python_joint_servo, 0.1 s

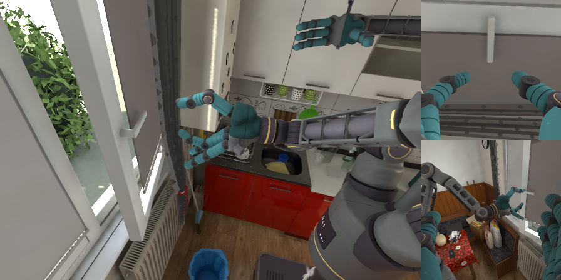R joints -9 -31 -35 114 51 87 0, 372 -277 1872, 42 90 -7, 90 -43 -10, 202, tips 0 -119 232, 37 116 235, 0 116 235, -37 116 235. L joints 20 22 45 132 29 -71 133, 797 128 1662, 99 12 0, -1 3 100, 82, tips 0 57 232, 37 -164 207, 0 -54 234, -37 -164 207. Torso joints 382. Camera 597 659 2013, 17 -78 -60, -96 -26 6
right.servo_j([-0.157, -0.537, -0.615, 1.988, 0.883, 1.517, 0.003])
right.gripper.move(0.202)
right.move_thumb(0.000, -0.119, 0.232)
right.move_index(0.037, 0.116, 0.235)
right.move_middle(0.000, 0.116, 0.235)
right.move_ring(-0.037, 0.116, 0.235)
left.servo_j([0.348, 0.385, 0.784, 2.303, 0.502, -1.246, 2.323])
left.gripper.move(0.082)
left.move_thumb(0.000, 0.057, 0.232)
left.move_index(0.037, -0.164, 0.207)
left.move_middle(0.000, -0.054, 0.234)
left.move_ring(-0.037, -0.164, 0.207)
torso.move(0.382)

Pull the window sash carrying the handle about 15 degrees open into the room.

finish()
